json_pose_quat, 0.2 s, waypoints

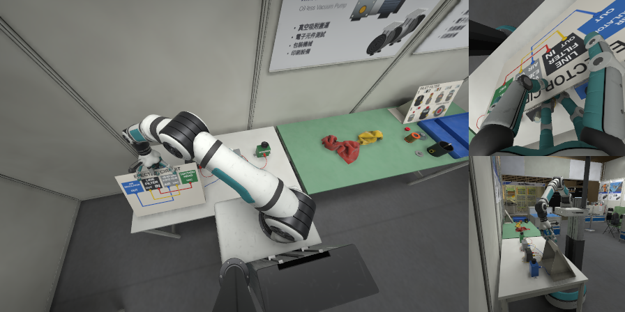R 447 504 253, -26 0 -97, 97 0 -26, 7, tips 0 -10 145, 90 -29 144, 7 9 145, -8 9 146, -90 -29 144. Base. Camera 8 176 1026, 50 -11 -86, -21 -98 0
{"arm": {"position": [0.447, 0.504, 0.253], "rotation": [0.091, -0.702, -0.700, 0.092], "gripper": 0.007, "thumb": [0.000, -0.010, 0.145], "index": [0.090, -0.029, 0.144], "middle": [0.007, 0.009, 0.145], "ring": [-0.008, 0.009, 0.146], "little": [-0.090, -0.029, 0.144]}, "base": [0.000, 0.000, 0.000]}

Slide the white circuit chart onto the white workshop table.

{"arm": {"gripper": 0.029, "thumb": [0.000, -0.026, 0.145], "index": [0.105, -0.034, 0.135], "middle": [0.013, 0.019, 0.146], "ring": [-0.014, 0.018, 0.146], "little": [-0.104, -0.033, 0.137]}}
